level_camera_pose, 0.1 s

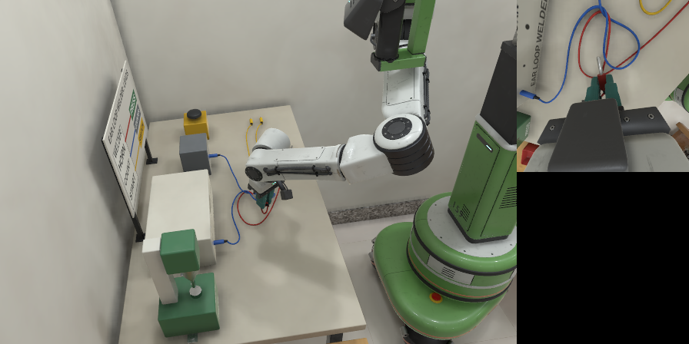R -41 836 850, -14 98 16, 74 0 67, 14. Base. Camera 910, -4 65 76, 100 7 0
R490709462486598516574500567014 B500500500

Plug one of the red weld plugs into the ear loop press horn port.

R488709450483598513562500578000
